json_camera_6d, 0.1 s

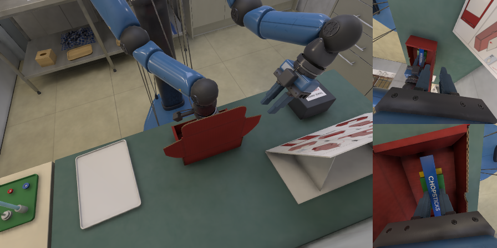R 71 35 746, 10 55 83, -31 -78 55, 24. L 240 -54 591, -41 63 65, 35 77 -53, 26. Base. Camera 1514, -10 -55 -83
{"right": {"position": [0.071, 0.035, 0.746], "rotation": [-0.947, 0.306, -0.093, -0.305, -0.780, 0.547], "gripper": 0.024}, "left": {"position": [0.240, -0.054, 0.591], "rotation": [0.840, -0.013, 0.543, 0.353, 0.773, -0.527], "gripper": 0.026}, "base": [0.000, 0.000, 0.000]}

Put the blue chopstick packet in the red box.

{"right": {"position": [0.071, 0.035, 0.745], "rotation": [-0.947, 0.307, -0.092, -0.306, -0.779, 0.548], "gripper": 0.038}, "left": {"position": [0.241, -0.054, 0.591], "rotation": [0.840, -0.013, 0.543, 0.353, 0.773, -0.527], "gripper": 0.026}, "base": [0.000, 0.000, 0.000]}
